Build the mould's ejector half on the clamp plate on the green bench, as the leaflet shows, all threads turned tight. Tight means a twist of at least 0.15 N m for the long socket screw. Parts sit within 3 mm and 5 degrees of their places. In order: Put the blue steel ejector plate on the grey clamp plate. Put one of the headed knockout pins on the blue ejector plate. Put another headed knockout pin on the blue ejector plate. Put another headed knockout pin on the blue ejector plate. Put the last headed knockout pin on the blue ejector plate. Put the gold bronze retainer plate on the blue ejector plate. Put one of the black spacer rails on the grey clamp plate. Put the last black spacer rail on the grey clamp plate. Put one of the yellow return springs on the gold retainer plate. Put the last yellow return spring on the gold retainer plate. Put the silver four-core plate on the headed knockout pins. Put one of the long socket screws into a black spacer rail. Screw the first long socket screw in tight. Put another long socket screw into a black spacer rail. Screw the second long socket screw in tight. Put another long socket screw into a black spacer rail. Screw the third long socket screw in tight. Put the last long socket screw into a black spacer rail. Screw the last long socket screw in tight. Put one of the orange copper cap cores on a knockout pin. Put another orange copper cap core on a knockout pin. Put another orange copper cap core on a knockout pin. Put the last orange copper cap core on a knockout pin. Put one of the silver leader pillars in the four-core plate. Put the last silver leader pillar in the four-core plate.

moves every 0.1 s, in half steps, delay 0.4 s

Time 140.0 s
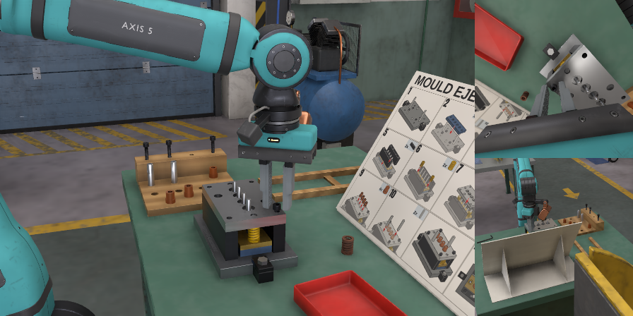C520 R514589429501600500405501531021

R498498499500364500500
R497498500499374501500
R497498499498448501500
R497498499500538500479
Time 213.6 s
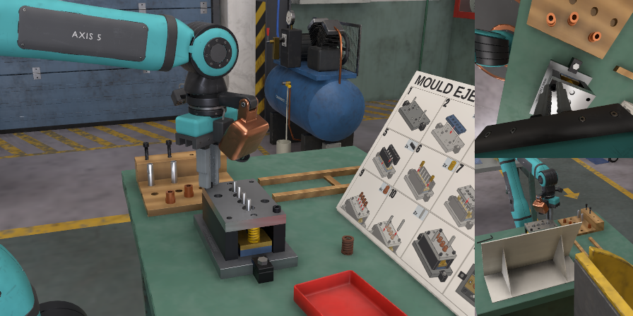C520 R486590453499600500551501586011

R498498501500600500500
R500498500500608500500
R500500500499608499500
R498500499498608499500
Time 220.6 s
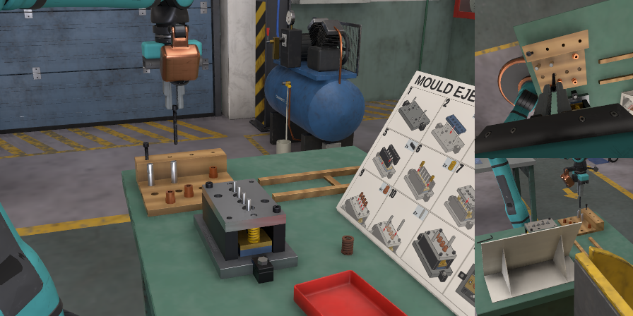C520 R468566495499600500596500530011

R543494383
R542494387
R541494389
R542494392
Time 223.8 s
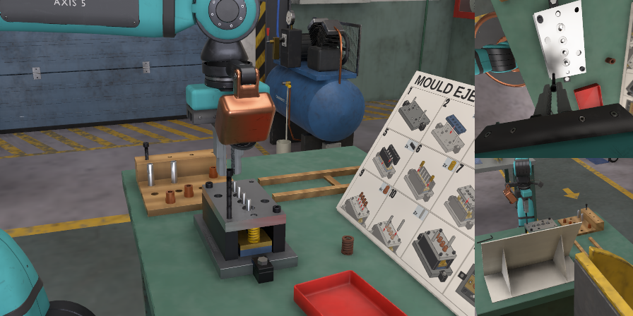C520 R496573423500600500596500530011

R498512499
R500512500
R500512500
R500514500
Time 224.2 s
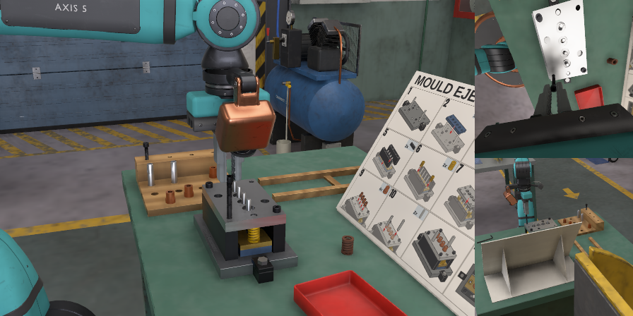C520 R496575423500600500596500530011

R498514499
R498512499
R498512499
R498512499
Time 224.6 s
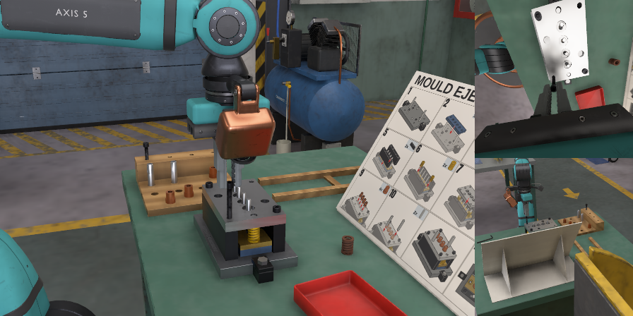C520 R496578423500600500596500530011

R500512500
R500512500
R500512500
R498512499
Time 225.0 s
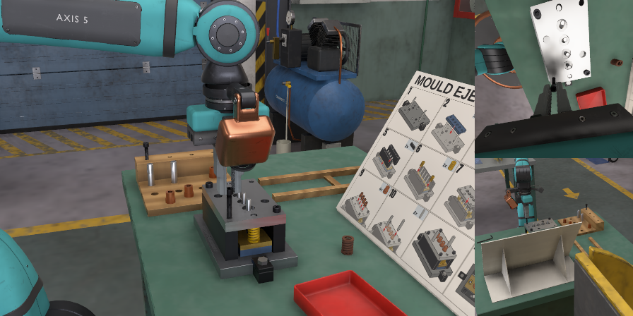C520 R496580423500600500596500530011

R498512499
R498512499
R500512500
R500514500
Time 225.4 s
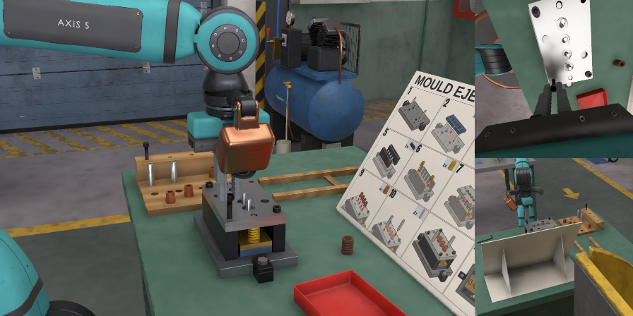C520 R496583423500600500596500530011

R500514500
R498512499
R498512499
R498512499
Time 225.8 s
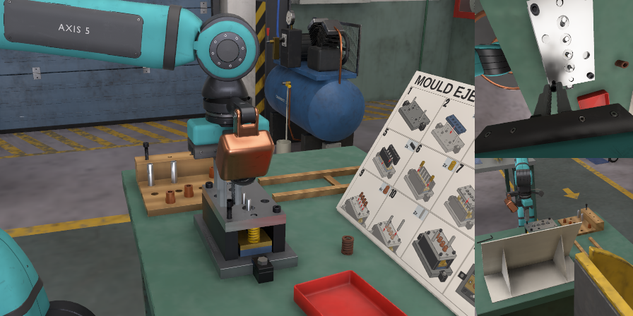C520 R496585423500600500596500529011

R500510500
hold
R501502498501500498500
hold
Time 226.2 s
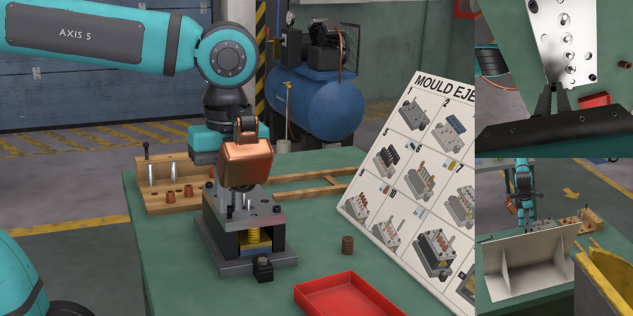C520 R496587423500600500596500530011

hold
R500502500500546500500
R500502500500590500500
R500502500500622500500
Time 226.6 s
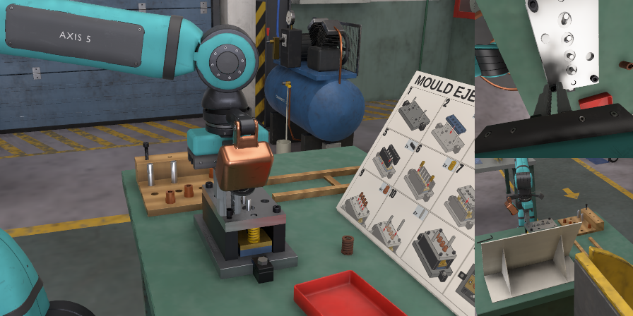C520 R495589423500600500596500530011

R500502500502630500500
R500502500502632500500
R500502500502632499500
R500502500500632500500
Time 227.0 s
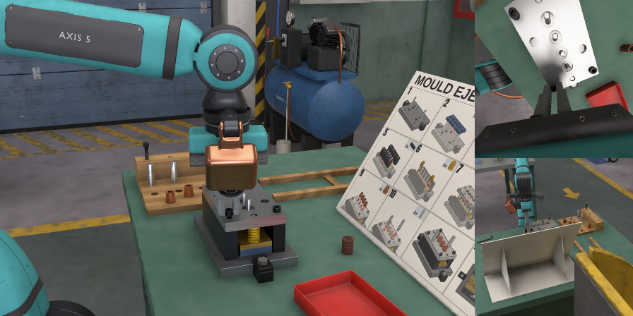C520 R496589423501600500600499498011

R500502500500624500500
R500502500502588501500
hold
hold
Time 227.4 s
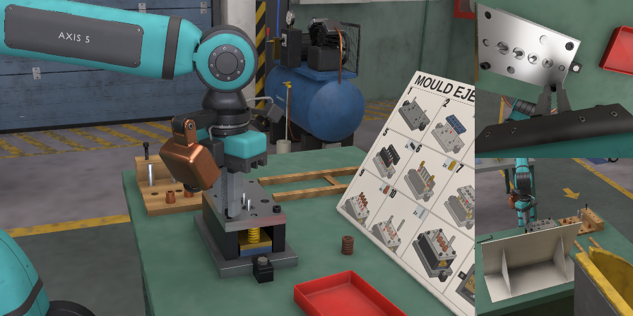C520 R496589423501600500568500427011

hold
hold
R500498500500500500500
hold
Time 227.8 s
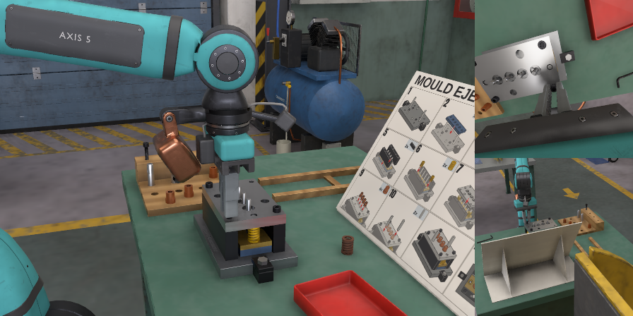C520 R496589423500600500527500404011

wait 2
R500500500500454500510
R500500500500408500500
R500500500500374500500
R498500499500366500500
R498500499498364499500
R497498500499364498500
